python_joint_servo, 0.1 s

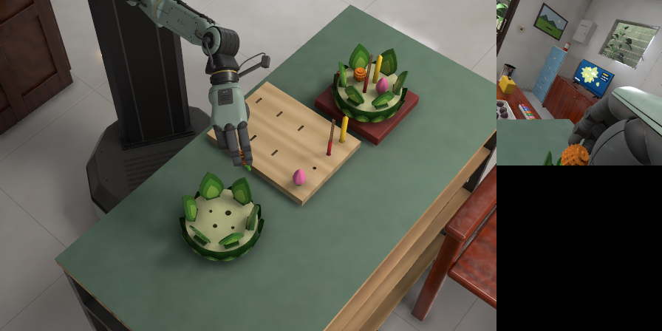R joints -24 0 103 -38 -51 54, 637 149 206, 45 6 -89, 86 -29 42, 28, tips 20 32 149, 31 79 150, 8 79 150, -14 51 67. Torso joints 828. Base. Camera 1549 -83 1480, -56 15 -81, 27 96 -1
arm.servo_j([-0.423, -0.008, 1.806, -0.665, -0.893, 0.946])
arm.gripper.move(0.028)
arm.move_thumb(0.020, 0.032, 0.149)
arm.move_index(0.031, 0.079, 0.150)
arm.move_middle(0.008, 0.079, 0.150)
arm.move_ring(-0.014, 0.051, 0.067)
torso.move(0.828)
base.move(0.000, 0.000, 0.000)

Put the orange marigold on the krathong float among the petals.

arm.servo_j([-0.404, 0.042, 1.741, -0.729, -1.004, 1.059])
arm.gripper.move(0.013)
arm.move_thumb(0.020, 0.048, 0.145)
arm.move_index(0.030, 0.071, 0.148)
arm.move_middle(0.008, 0.073, 0.148)
arm.move_ring(-0.014, 0.051, 0.068)
